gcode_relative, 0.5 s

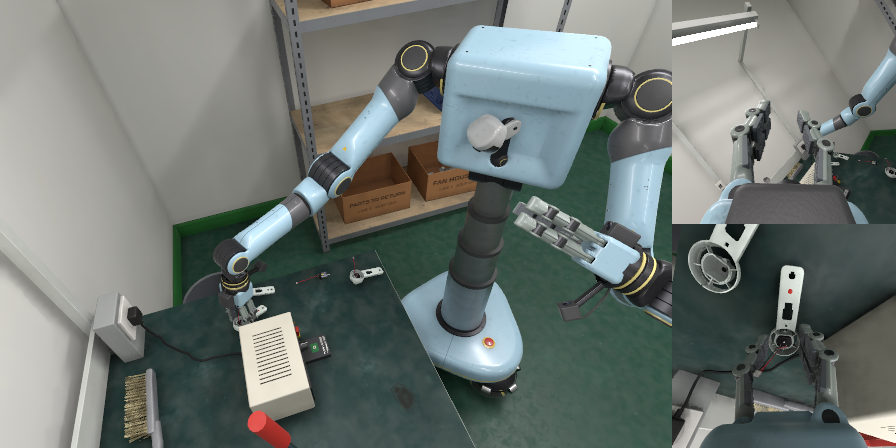R 622 -486 40, 19 -5 -98, 4 100 -4, 39. L 485 82 534, -2 -94 34, -77 -20 -61, 36. Camera 967 66 942, -60 -38 -70, -47 88 -8

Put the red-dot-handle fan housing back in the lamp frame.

T1 G91 G1 X0.2 Y-0.5 Z-3.3 A0.0 B0.0 C0.0 S29.5
